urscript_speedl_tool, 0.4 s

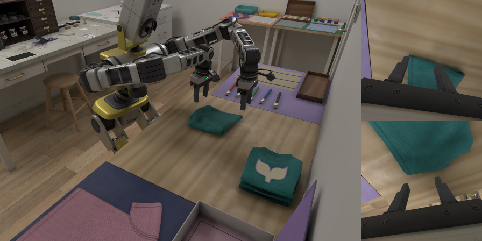R 95 573 1046, -2 100 7, -67 4 -74, 55. L 281 563 965, 5 100 -3, -53 0 -85, 55. Base. Camera 660, 0 56 83, 100 -1 0

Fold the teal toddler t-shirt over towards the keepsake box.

speedl(in_tool([-0.010, -0.022, 0.001, -0.01, 0.00, -0.06]), a=5) # right
rq_move(128) # right
speedl(in_tool([-0.010, -0.036, -0.001, 0.00, 0.01, -0.06]), a=5) # left
rq_move(128) # left
set_base([0.000, 0.000, -0.026])
